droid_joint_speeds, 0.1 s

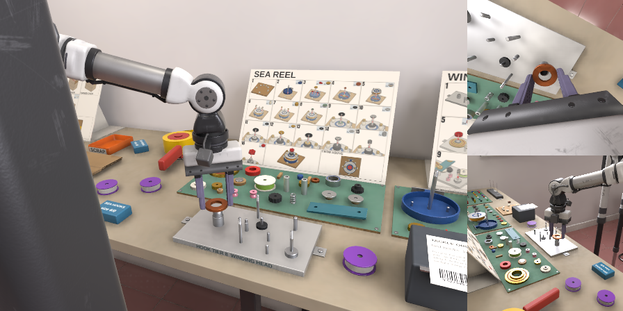R joints -50 101 105 126 90 72 82, 619 -70 62, 0 0 -100, -39 92 0, 46. Torso joints 645. Base. Camera 44 -266 411, 89 24 -38, 24 -97 -5

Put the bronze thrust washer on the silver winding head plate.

[0.00, 0.00, 0.00, -0.01, 0.00, 0.00, 0.00, 0.67, 0.000, 0.000, 0.000, 0.00]
